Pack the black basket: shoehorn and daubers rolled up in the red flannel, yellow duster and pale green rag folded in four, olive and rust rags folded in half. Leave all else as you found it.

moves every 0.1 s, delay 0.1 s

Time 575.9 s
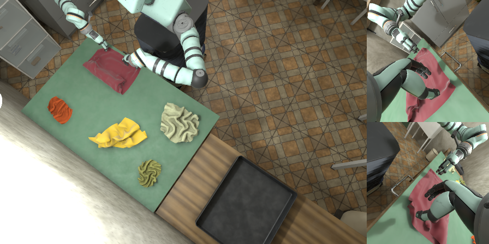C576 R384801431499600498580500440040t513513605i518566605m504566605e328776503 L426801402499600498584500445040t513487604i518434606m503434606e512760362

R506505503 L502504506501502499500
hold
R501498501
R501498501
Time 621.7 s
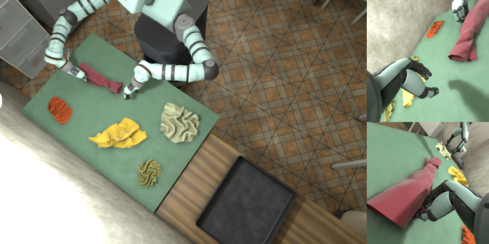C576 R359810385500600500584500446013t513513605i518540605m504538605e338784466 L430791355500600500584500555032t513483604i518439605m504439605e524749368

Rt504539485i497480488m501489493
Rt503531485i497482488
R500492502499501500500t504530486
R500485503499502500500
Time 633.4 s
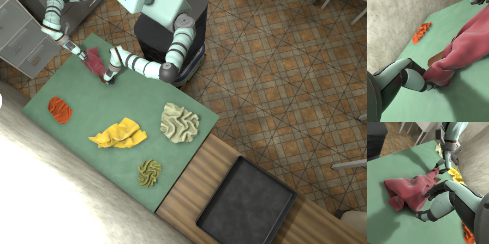C576 R354801416500600500575500434040t513513605i518566605m503566605e328778498 L396810382500600500570500571000t512470606i518460605m504461606e479750366

Lt503475490i497514494m500507496
Lt505464481i496521488m501511493
Lt506462478i495523486m501511493
Li496520487
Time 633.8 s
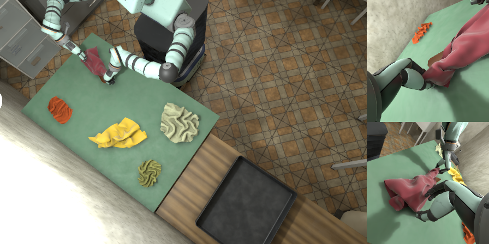C576 R354801416500600500575500434040t513513605i518566605m503566605e328779498 L396810382500600500570500571000t510465605i518463604m503463605e479750366

Lt507467480
hold
Lm501511493
R499495500
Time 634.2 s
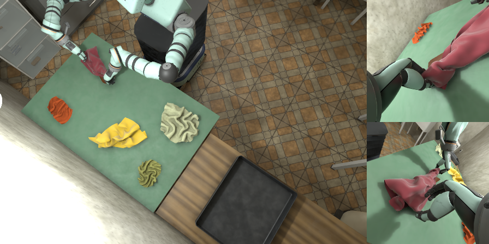C576 R354801416500600500575500434040t513513605i518566605m503566605e328778498 L396810382500600500570500571000t510463604i518463604m504463605e479750366

R497491499500502500500
R496489498
R496489499500502500500
R496489499500503500500
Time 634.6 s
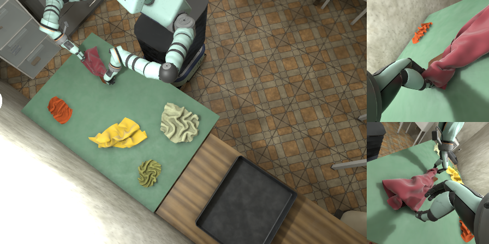C576 R352798415500600500574500432040t513513605i518566605m503566605e328777498 L396810382500600500570500571000t510463604i518463604m504463605e479750366

R495489499
R496490499500502500500
R496490498500503500500
R496489498
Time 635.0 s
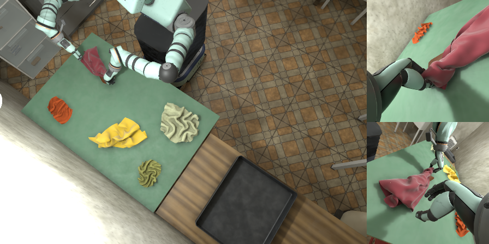C576 R350794414500600500571500430040t513513605i518566605m503566605e328774497 L396810382500600500570500571000t510463604i518463604m504463605e479750366

R496489499499502500500
R496490499499503500500
R496490499
R496489499500502501500
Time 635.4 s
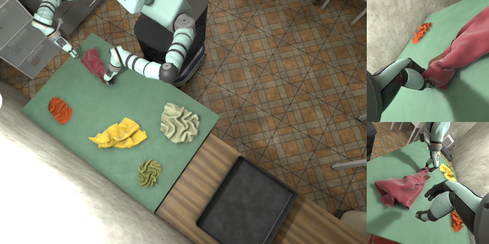C576 R347790413500600499569499427040t513513605i518566605m503566605e328772496 L396810382500600500570500571000t510463604i518463604m504463605e479750366

R496490499
R498493499500501500500
R501497500500501500500
hold
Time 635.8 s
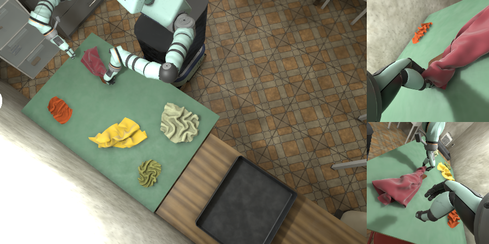C576 R346787413500600500567500426040t513513605i518566605m503566605e328771496 L396810382500600500570500571000t510463604i518463604m504463605e479750366

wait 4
R502498500
hold
hold
hold
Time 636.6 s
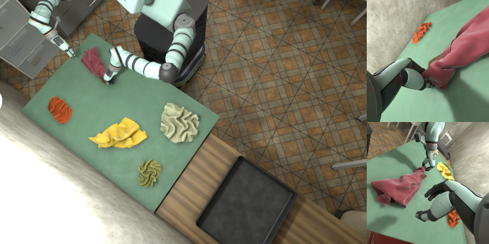C576 R346787413500600500567500426040t513513605i518566605m503566605e328771496 L396810382500600500570500571000t510463604i518463604m504463605e479750366

hold
L504494498
L508489496
L509487495
L509487495
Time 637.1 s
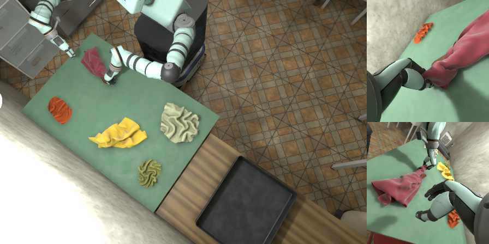C576 R346787413500600500567500426040t513513605i518566605m503566605e328771496 L398807380500600500571500571000t510463604i518463604m504463605e482748366

L509487495
L508488496
L505492497
hold
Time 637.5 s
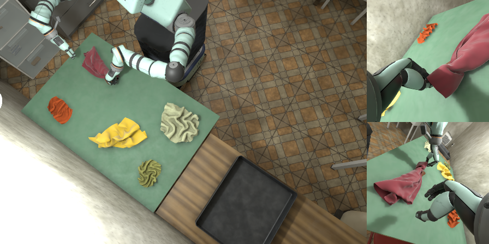C576 R346787413500600500567500426040t513513605i518566605m503566605e328771496 L401803378500600500571500571000t510463604i518463604m504463605e486746365

hold
L501498501
L503498500
L509497496
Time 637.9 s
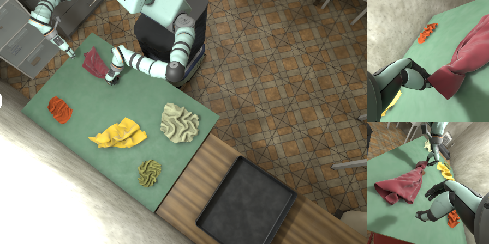C576 R346787413500600500567500426040t513513605i518566605m503566605e328771496 L402803378500600500571500571000t510463604i518463604m504463605e487746365

L515496491
L517495488
L518495488
L518495489
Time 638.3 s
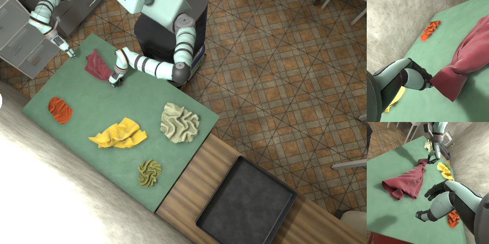C576 R346787413500600500567500426040t513513605i518566605m503566605e328771496 L408801373500600500570501571000t510463604i518463604m504463605e495747364

L518495489
L518494488
L517494488
L517495489
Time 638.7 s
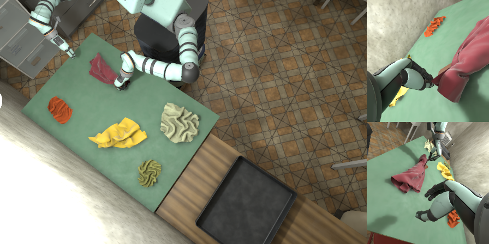C576 R346787413500600500567500426040t513513605i518566605m503566605e328771496 L416800368500600500570501571000t510463604i518463604m504463605e505747364

L518495489
L518495488
L518495489
L517495489
